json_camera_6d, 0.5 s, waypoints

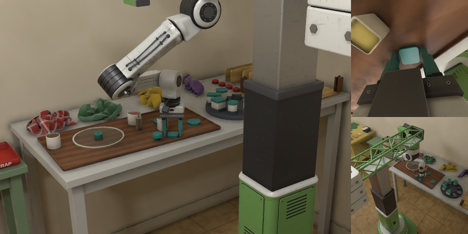R -11 63 1998, 3 93 37, 100 1 -9, 52. Base. Camera 810, -3 -93 -37
{"arm": {"position": [-0.011, 0.063, 1.998], "rotation": [0.090, -0.370, 0.925, 0.996, 0.009, -0.093], "gripper": 0.052}, "base": [0.000, 0.000, 0.000]}

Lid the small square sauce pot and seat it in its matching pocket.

{"arm": {"position": [-0.011, 0.060, 1.997], "rotation": [0.090, -0.370, 0.925, 0.996, 0.008, -0.093], "gripper": 0.031}, "base": [0.000, 0.000, 0.000]}
